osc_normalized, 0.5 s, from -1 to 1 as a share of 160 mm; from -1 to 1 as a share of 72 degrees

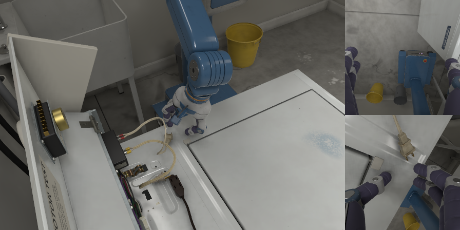R 597 -424 29, -31 -19 -93, -79 -50 36, 33, tips 0 -26 146, 12 25 147, -12 24 147. L 667 225 199, 0 0 -100, 0 -100 0, 126, tips 0 75 145, 12 -74 147, -12 -74 147. Camera 1080 -624 628, -64 24 -73, 43 90 -9

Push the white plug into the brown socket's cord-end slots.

[0.110, -0.143, 0.123, -0.265, -0.209, -0.020, 0.48, 0.000, 0.000, 0.000, 0.000, 0.000, 0.000, 0.000, 0.000, 0.000, 0.000, 0.000, 0.000, 0.000, 0.000, 0.000, -1.00, 0.000, 0.000, 0.000, 0.000, 0.000, 0.000, 0.000, 0.000, 0.000]
